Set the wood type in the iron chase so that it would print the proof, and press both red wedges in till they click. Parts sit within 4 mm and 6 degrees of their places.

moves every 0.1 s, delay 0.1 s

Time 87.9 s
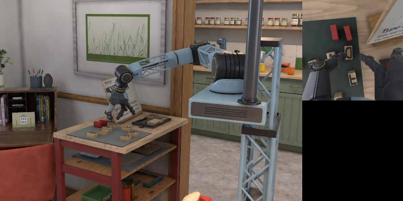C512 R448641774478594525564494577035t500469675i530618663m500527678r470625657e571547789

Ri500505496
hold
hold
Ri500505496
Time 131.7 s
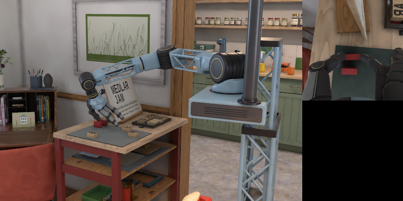C512 R431645784524588541587500450040t500466675i530618663m500530677r470617663e524553774

R513477491500501500500t500529490i500492505r500492505
R526483483500502500500t500528490i500492505r500492505e521488510
R538491478500503500500i500492505m500460483r500492505e530494514
R547497478500504500500t500527491i500492505r500492505
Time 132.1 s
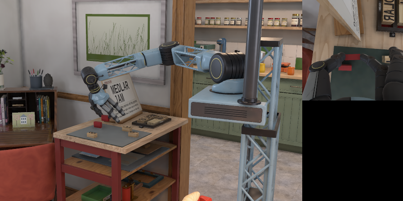C512 R436638780524588542586500450039t500467675i530608670m500530677r470607670e529547776

R552500485499505500500t500526491i500494503r500492504
R555501497499505499500
R556500512499504499500i500497501m500461484e548495515
R556500526499504499500i500496501r500497501e552496514
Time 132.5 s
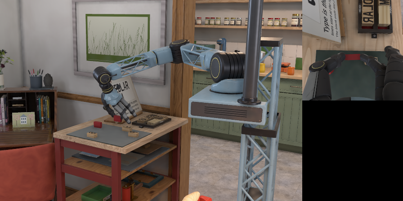C512 R456637775525588540584501445039t500467675i530599674m500530677r470597675e544545782

R554502536499505499500e553496512
R549503541500505499500e549495509
R538505534e538500506
R524504522e524500503
